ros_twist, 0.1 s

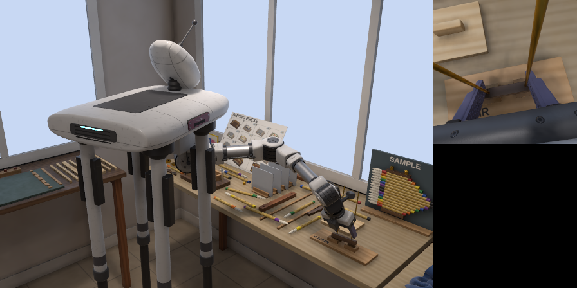R 320 -649 845, 48 -26 -84, -34 -93 9, 63. Base. Camera -1072 -856 1665, 83 45 -33, 48 -88 -1

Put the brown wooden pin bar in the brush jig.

twist: {linear: {x: 0.000, y: 0.000, z: -0.005}, angular: {x: 0.13, y: 0.00, z: 0.00}}
gripper: {position: 0.053}
cmd_vel: {linear: {x: 0.000, y: 0.000}, angular: {z: 0.00}}
